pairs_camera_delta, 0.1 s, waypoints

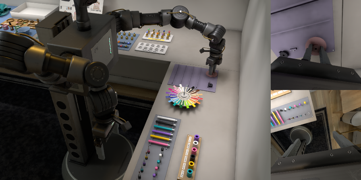R -94 188 943, 3 77 63, -34 60 -72, 110. L 487 -115 1694, 3 77 63, 70 -47 54, 25. Base. Camera 1023, -3 -77 -63

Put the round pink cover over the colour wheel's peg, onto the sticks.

R: position x=+0 y=+0 z=+0 | L: position x=-11 y=-27 z=-34 rotation rx=+0.0 ry=+0.0 rz=-0.1 grip=-6 | base forward=+0 left=+0 turn_left=+0.0
